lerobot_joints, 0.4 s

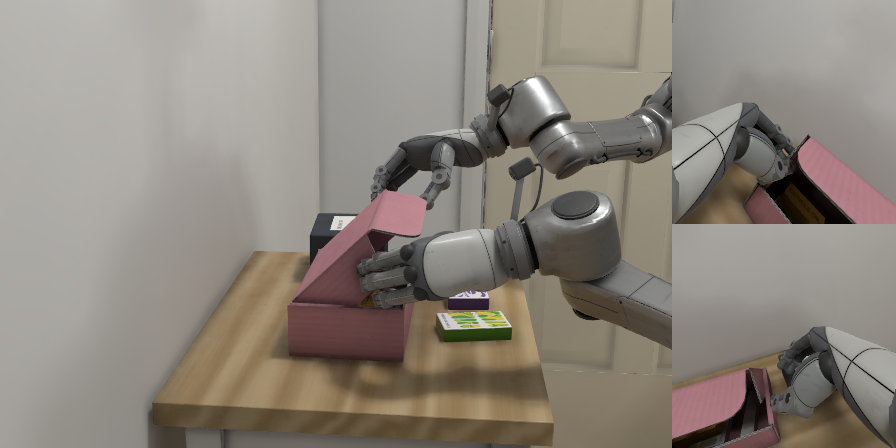R joints -16 43 -26 131 -17 -53 112, 483 -298 125, 52 47 -71, 72 -69 8, 40, tips 14 22 134, 25 78 136, 7 79 135, -11 79 131. L joints 7 10 -58 99 -56 -58 145, 539 -59 106, 64 -64 -42, -73 -68 -7, 5, tips 16 -37 134, 25 -59 137, 7 -56 135, -11 -51 131. Torso joints 806. Camera 645 935 449, -6 -96 -27, -100 6 0
{"right_j1.pos": -15.5, "right_j2.pos": 43.2, "right_j3.pos": -26.4, "right_j4.pos": 131.3, "right_j5.pos": -16.6, "right_j6.pos": -53.4, "right_j7.pos": 112.0, "right_grip.pos": 39, "right_thumb_x.pos": 13.9, "right_thumb_y.pos": 22.2, "right_thumb_z.pos": 133.9, "right_index_x.pos": 24.8, "right_index_y.pos": 78.4, "right_index_z.pos": 135.7, "right_middle_x.pos": 6.9, "right_middle_y.pos": 78.8, "right_middle_z.pos": 135.3, "right_ring_x.pos": -11.3, "right_ring_y.pos": 78.8, "right_ring_z.pos": 131.3, "left_j1.pos": 7.1, "left_j2.pos": 9.5, "left_j3.pos": -57.7, "left_j4.pos": 98.8, "left_j5.pos": -56.0, "left_j6.pos": -57.6, "left_j7.pos": 145.0, "left_grip.pos": 4, "left_thumb_x.pos": 16.3, "left_thumb_y.pos": -36.7, "left_thumb_z.pos": 134.3, "left_index_x.pos": 25.3, "left_index_y.pos": -59.3, "left_index_z.pos": 136.6, "left_middle_x.pos": 6.9, "left_middle_y.pos": -55.8, "left_middle_z.pos": 135.5, "left_ring_x.pos": -11.1, "left_ring_y.pos": -50.9, "left_ring_z.pos": 130.9, "t1.pos": 805.6}

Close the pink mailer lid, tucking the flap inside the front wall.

{"right_j1.pos": 1.1, "right_j2.pos": 58.7, "right_j3.pos": -31.5, "right_j4.pos": 135.7, "right_j5.pos": 7.4, "right_j6.pos": -63.6, "right_j7.pos": 103.9, "right_grip.pos": 39, "right_thumb_x.pos": 14.4, "right_thumb_y.pos": 22.4, "right_thumb_z.pos": 133.9, "right_index_x.pos": 24.8, "right_index_y.pos": 78.5, "right_index_z.pos": 135.3, "right_middle_x.pos": 6.9, "right_middle_y.pos": 79.3, "right_middle_z.pos": 135.3, "right_ring_x.pos": -11.3, "right_ring_y.pos": 79.0, "right_ring_z.pos": 131.3, "left_j1.pos": 7.2, "left_j2.pos": 9.7, "left_j3.pos": -57.8, "left_j4.pos": 98.7, "left_j5.pos": -55.6, "left_j6.pos": -57.2, "left_j7.pos": 144.8, "left_grip.pos": 0, "left_thumb_x.pos": 17.3, "left_thumb_y.pos": -44.7, "left_thumb_z.pos": 132.3, "left_index_x.pos": 24.0, "left_index_y.pos": -52.4, "left_index_z.pos": 134.1, "left_middle_x.pos": 6.8, "left_middle_y.pos": -54.2, "left_middle_z.pos": 134.7, "left_ring_x.pos": -11.1, "left_ring_y.pos": -50.8, "left_ring_z.pos": 130.9, "t1.pos": 806.1}
